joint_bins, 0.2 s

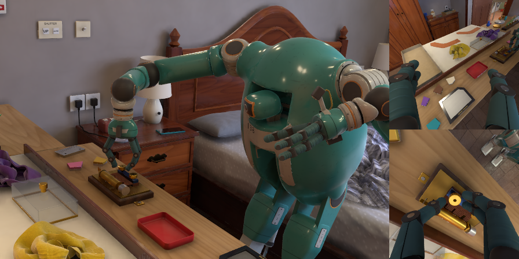R joints 65 60 -47 100 -105 93 96, 489 -249 67, 1 1 -100, -68 73 0, 30, tips 0 -24 145, 12 23 147, -12 23 147. L joints 12 58 34 133 -97 66 -102, 445 309 307, 76 -50 -41, -61 -78 -17, 126, tips 0 75 145, 12 -74 147, -12 -74 147. Torso joints 455. Base. Camera 1176 919 630, -61 -73 -31, -78 62 7

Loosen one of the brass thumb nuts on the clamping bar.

123 124 135 127 124 134 218 61 128 128 128 128 128 128 128 128 128 128 128 128 128 128 128 128 255 128 128 128 128 128 128 128 128 128 128 128 128 128
